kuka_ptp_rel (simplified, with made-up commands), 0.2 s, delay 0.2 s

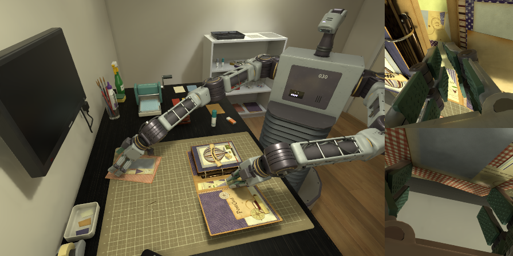R joints 80 27 -74 27 34 -62 67, 867 -560 28, 43 -59 -68, 82 58 1, 95. L joints 84 7 -85 54 108 -71 11, 683 -113 27, -6 -51 -86, 50 73 -47, 14. Torso joints 139. Camera 1170 17 626, -67 -45 -59, -56 83 0

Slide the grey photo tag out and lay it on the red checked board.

R: PTP_REL {A1 0.00, A2 0.03, A3 0.00, A4 0.05, A5 0.00, A6 -0.02, A7 0.02}
R: GRIP(107.8)
L: GRIP(14.2)
